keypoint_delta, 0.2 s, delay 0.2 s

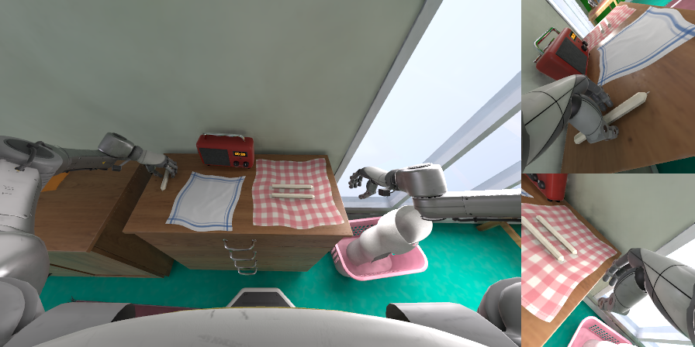R 375 566 375, -4 100 -1, -23 0 97, 34, tips 14 26 134, 25 76 136, 6 75 135, -11 76 131. L -456 652 523, -1 100 7, -99 0 -14, 41, tips 14 -22 134, 25 -79 135, 6 -80 135, -12 -80 131. Base. Head 0 50. Camera 1529, 0 78 63, 100 0 0

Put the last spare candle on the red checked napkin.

R500500500499500504501500496t500501500i500500500 L501501499504499502494499501t501496500i500503500m500503500r500503500
